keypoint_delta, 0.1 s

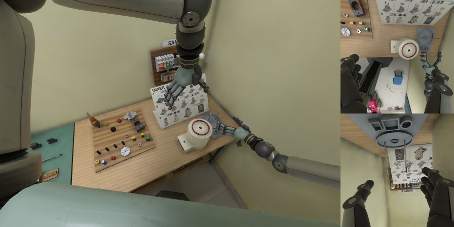R 351 609 422, -39 28 88, -91 0 -41, 109, tips 0 -64 146, 23 62 147, 0 62 147, -23 62 147. L 70 339 360, 8 100 3, 93 -9 36, 126, tips 0 86 138, 23 -86 138, 0 -86 138, -23 -86 138. Base. Head 7 51. Camera 1573, 0 78 63, 100 0 0

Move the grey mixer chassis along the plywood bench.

R489525528496501498504501502t500502501i500499500m500499500r500499500 L507522500497495523517504484t500497502i500499500m500499500r500499500 B500500500
